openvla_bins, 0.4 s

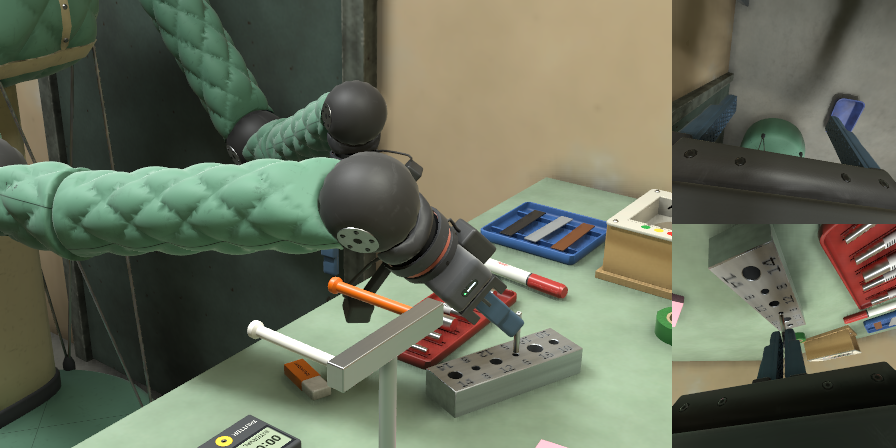R 167 94 947, 66 54 52, -37 -36 85, 5. L 28 39 1396, 1 92 40, -57 33 -75, 110. Camera 1355, -1 -92 -39

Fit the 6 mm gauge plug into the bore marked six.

129 131 129 128 128 128 0 128 128 128 128 128 128 255
